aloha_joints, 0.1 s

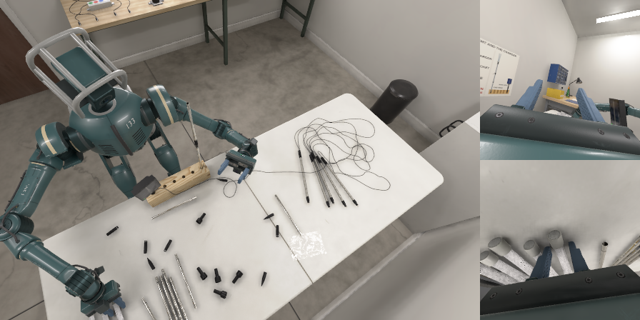R joints 87 41 -94 71 -105 59 -148, 661 -279 755, 47 2 -88, -5 100 -1, 34. L joints 27 43 4 98 139 -46 115, 526 285 1052, 49 -75 44, -83 -55 -1, 66. Torso joints 212. Base. Camera 818 112 1770, -40 28 -87, 52 85 4
[0.480, 0.751, 0.062, 1.709, 2.420, -0.805, 2.005, 0.60, 1.521, 0.713, -1.648, 1.241, -1.829, 1.032, -2.583, 0.31, 0.212, 0.000, 0.000, 0.000]

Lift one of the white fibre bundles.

[0.482, 0.750, 0.060, 1.706, 2.419, -0.805, 2.005, 0.60, 1.514, 0.709, -1.651, 1.234, -1.830, 1.027, -2.584, 0.31, 0.212, 0.000, 0.000, 0.000]
